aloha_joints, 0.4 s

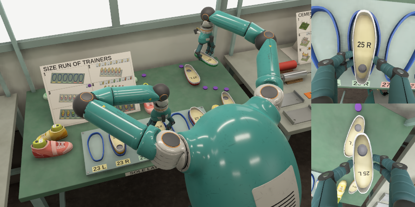R joints 123 74 -76 76 101 -101 112, 594 -319 153, -1 -1 -100, 16 -99 1, 41, tips 0 -29 145, 12 27 146, -12 30 147. L joints 125 65 -85 139 -84 78 -3, 345 106 38, 3 -1 -100, -24 -97 0, 41, tips 0 30 145, 12 -29 147, -12 -27 146. Torso joints 348. Base. Camera -417 561 1015, 64 -36 -67, -51 -86 -2
[2.184, 1.135, -1.480, 2.426, -1.466, 1.362, -0.056, 0.33, 0.000, 0.030, 0.145, 0.012, -0.029, 0.147, -0.012, -0.027, 0.146, 2.144, 1.289, -1.331, 1.326, 1.769, -1.755, 1.947, 0.32, 0.000, -0.029, 0.145, 0.012, 0.027, 0.146, -0.012, 0.030, 0.147, 0.348, 0.000, 0.000, 0.000]

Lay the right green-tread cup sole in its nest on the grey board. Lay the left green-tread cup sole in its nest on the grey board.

[2.184, 1.135, -1.480, 2.427, -1.466, 1.362, -0.055, 0.32, 0.000, 0.031, 0.145, 0.012, -0.030, 0.147, -0.012, -0.028, 0.146, 2.177, 1.210, -1.299, 1.580, 1.822, -1.743, 1.751, 0.21, 0.000, -0.024, 0.144, 0.012, 0.024, 0.145, -0.012, 0.024, 0.146, 0.348, 0.000, 0.000, 0.000]
